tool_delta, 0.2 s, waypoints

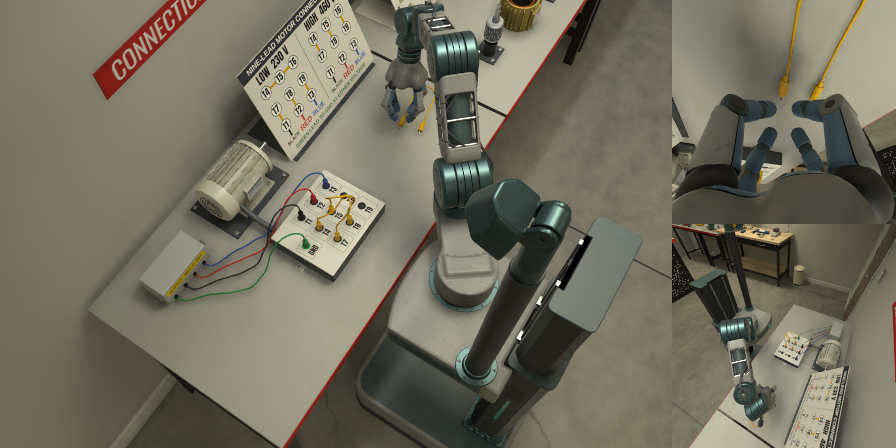R 113 1468 1088, -6 94 -34, 57 -24 -78, 36, tips 0 -27 158, 28 0 158, 0 28 157, -27 0 157. Base. Camera 1539, -4 89 46, 100 5 0

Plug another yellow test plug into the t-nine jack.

R503498512500500499500t500500499i500500500m500500500r501500500 B500500500
